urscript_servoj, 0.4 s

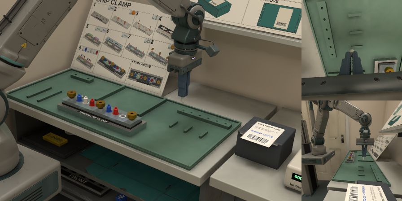R joints 35 33 13 91 -9 56 74, 556 -242 115, 1 -1 -100, -100 5 -1, 3. Torso joints 451. Camera -497 -769 620, 78 47 -42, 53 -85 4
servoj([0.6181, 0.5811, 0.2354, 1.5869, -0.1606, 0.9803, 1.2848])
rq_move(247)
set_torso([0.451])

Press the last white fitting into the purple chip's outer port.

servoj([0.5687, 0.3845, 0.2473, 1.9140, -0.1272, 0.8512, 1.3617])
rq_move(254)
